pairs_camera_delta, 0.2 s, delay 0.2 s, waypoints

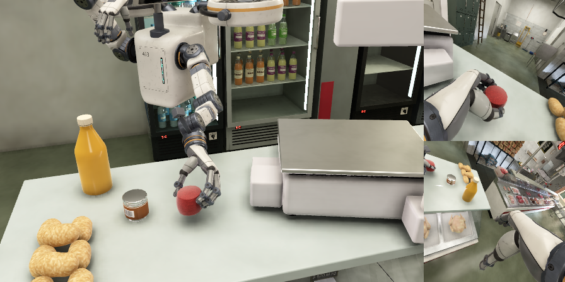R -311 -351 1320, 4 90 44, -53 39 -75, 96, tips 15 -12 123, 21 106 124, 4 106 125, -13 107 122, -28 104 102. L -54 131 944, -42 82 -38, -84 -20 50, 53, tips 15 -14 124, 20 -80 126, 4 -84 125, -12 -81 121, -28 -81 109. Camera 603, -4 -90 -44

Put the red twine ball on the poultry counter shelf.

R: position x=+0 y=+0 z=+0 | L: position x=+8 y=+7 z=+0 rotation rx=-0.1 ry=-0.1 rz=-0.1 grip=-16 thumb thumb_x=+1 thumb_y=-18 thumb_z=-3 index index_x=+0 index_y=+11 index_z=-1 middle middle_x=+0 middle_y=+5 middle_z=-1 ring ring_x=+0 ring_y=+3 ring_z=+0 little little_x=+0 little_y=+0 little_z=+0
